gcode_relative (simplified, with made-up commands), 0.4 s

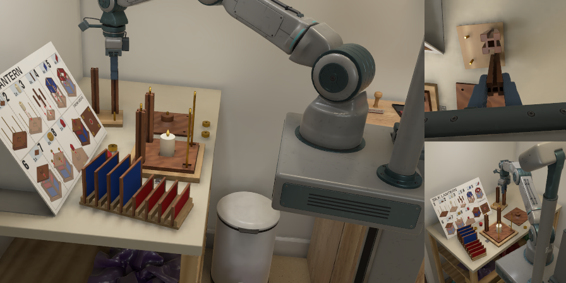R 707 -261 143, 0 0 -100, 35 -93 0, 22. Base. Camera 171 1045 619, 14 -89 -44, -98 -20 8

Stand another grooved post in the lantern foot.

G91 G1 X-5.3 Y2.7 Z47.7 A0.0 B0.0 C-0.3 S0.4
